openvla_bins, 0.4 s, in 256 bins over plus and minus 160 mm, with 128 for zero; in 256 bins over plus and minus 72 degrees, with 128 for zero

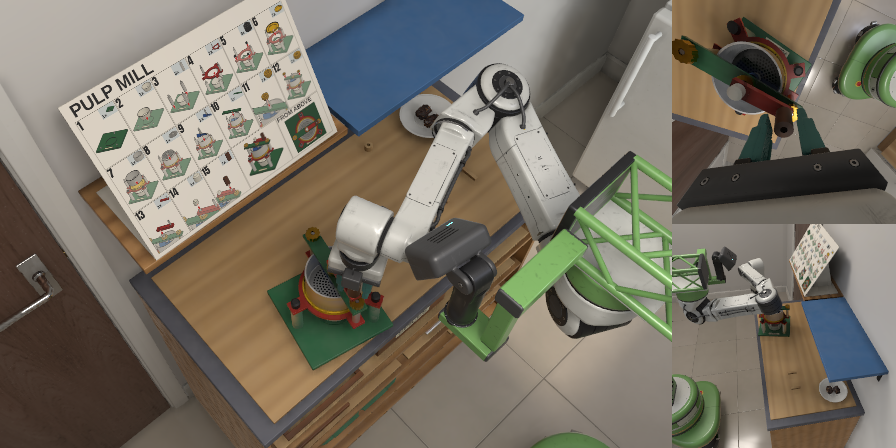R 35 115 1241, -4 51 86, 95 29 -13, 36. Base. Camera 1359, 0 -53 -85

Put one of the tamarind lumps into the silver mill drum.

128 122 118 128 128 128 98 128 128 128
